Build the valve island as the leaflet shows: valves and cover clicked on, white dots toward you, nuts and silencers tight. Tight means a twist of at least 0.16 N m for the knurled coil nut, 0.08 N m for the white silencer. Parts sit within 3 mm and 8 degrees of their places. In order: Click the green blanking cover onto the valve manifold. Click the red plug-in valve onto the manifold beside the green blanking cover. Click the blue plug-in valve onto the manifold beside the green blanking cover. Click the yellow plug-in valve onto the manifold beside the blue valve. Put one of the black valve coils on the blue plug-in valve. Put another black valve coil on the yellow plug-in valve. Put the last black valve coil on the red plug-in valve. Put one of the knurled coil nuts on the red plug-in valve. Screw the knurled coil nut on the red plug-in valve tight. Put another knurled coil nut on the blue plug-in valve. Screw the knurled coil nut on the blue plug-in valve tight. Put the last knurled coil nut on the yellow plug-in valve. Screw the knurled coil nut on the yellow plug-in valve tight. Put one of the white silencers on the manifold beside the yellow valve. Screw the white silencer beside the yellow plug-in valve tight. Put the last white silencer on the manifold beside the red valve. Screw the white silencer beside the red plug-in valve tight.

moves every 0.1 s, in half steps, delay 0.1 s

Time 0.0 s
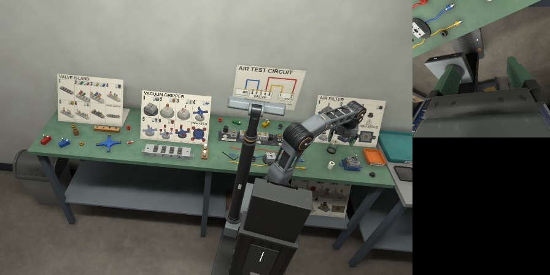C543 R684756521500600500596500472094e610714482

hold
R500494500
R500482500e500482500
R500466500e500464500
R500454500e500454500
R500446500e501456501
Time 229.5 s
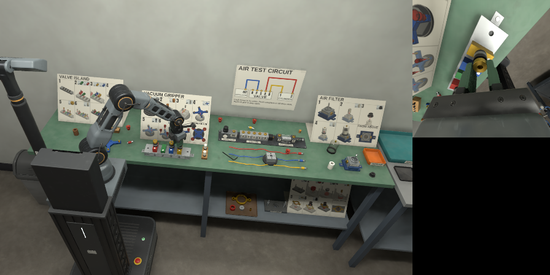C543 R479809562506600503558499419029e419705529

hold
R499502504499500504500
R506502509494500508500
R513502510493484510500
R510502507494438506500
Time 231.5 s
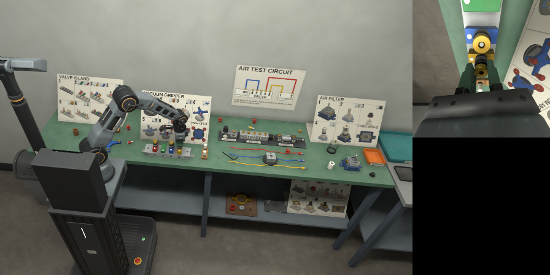C543 R481809563500600500490500600024e422708531

hold
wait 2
R500500500500548500500
R500500500500596500500
R500500500500618500500
R500500500500618500500
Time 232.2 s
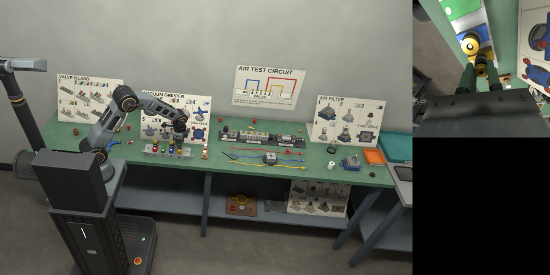C543 R481809563500600500544500590024e422708531

R500500500500618500500
R500500500500620500500
R500500500500620500500
R500500500500620500500
R500500500500620500500
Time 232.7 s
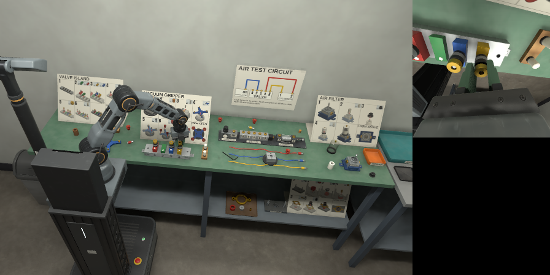C543 R481809563500600499599500515024e422708531

R500500500500620500500
R500500500501618499500
R500500500501618499500
R500500500500618500500
R500500500501620501500
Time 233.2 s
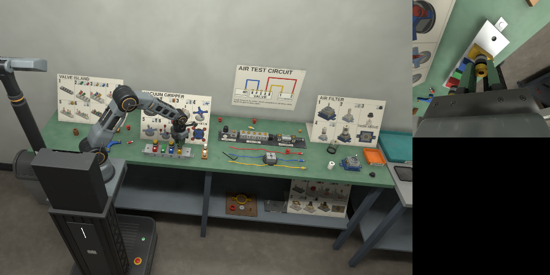C543 R481809563500600499560499420024e422708531

R500500500500620500500
R500500500500620500500
R500500500501618499500
R499500501500620500500
R499500501500620500500
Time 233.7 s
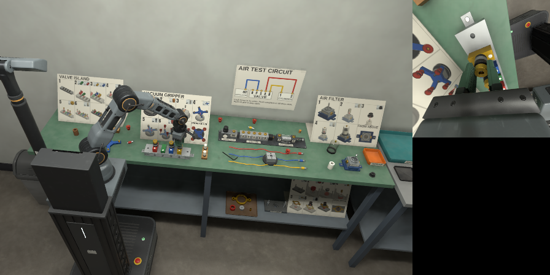C543 R481809563500600499448499415024e422708531

R500500500500620500500
R500500500500618500500
R500500500500618500500
R499500501500620500500
R500500503501620499500
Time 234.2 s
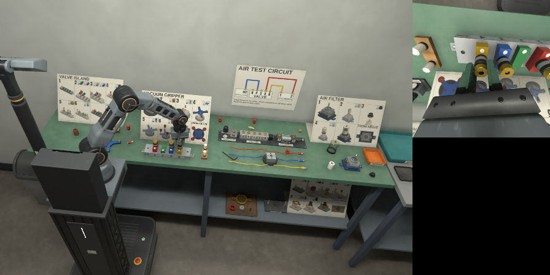C543 R481809563499600500400499505024e422708531

R501500501500620500500
R501500501500612500515
R501500501500572500507
hold
hold
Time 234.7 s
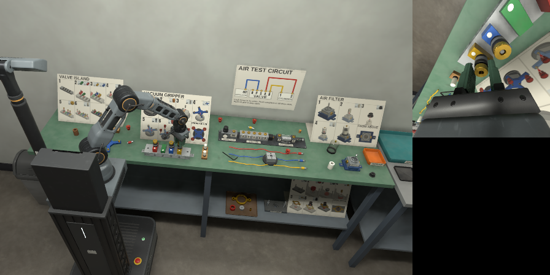C543 R481809563499600500430500572033e422708531

hold
hold
hold
hold
R500500500500452500500
R500500500500402500500
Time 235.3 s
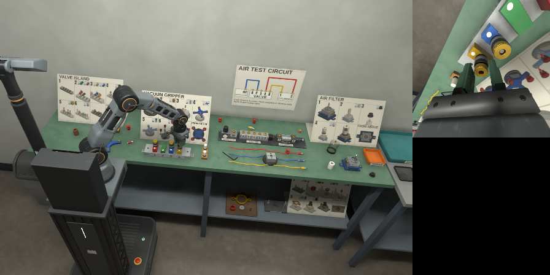C543 R481809563500600500428500570031e422708531

R500500500500380500500
R500500500500378500500
R500500500500376500500
R500500500500376500500
R500498500500378500500
